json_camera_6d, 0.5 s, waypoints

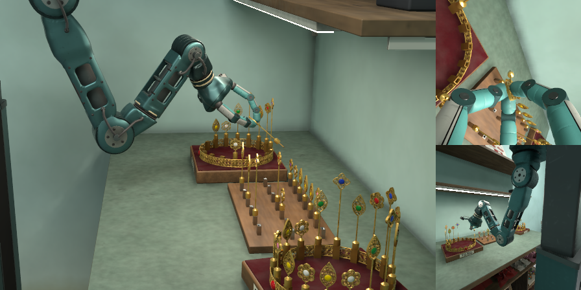R 86 -59 1536, 79 61 8, 35 -34 -87, 0, tips 0 -7 151, 9 5 152, -6 4 151. Base. Camera 534, 1 -96 -28
{"arm": {"position": [0.086, -0.059, 1.536], "rotation": [0.509, -0.711, 0.485, 0.352, -0.343, -0.871], "gripper": 0.000, "thumb": [0.000, -0.007, 0.151], "index": [0.009, 0.005, 0.152], "middle": [-0.006, 0.004, 0.151]}, "base": [0.000, 0.000, 0.000]}

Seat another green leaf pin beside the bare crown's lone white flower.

{"arm": {"position": [0.082, -0.067, 1.540], "rotation": [0.733, -0.656, 0.180, 0.178, -0.070, -0.982], "gripper": 0.000, "thumb": [0.000, 0.004, 0.145], "index": [-0.007, -0.004, 0.141], "middle": [0.007, -0.003, 0.142]}, "base": [0.000, 0.000, 0.000]}
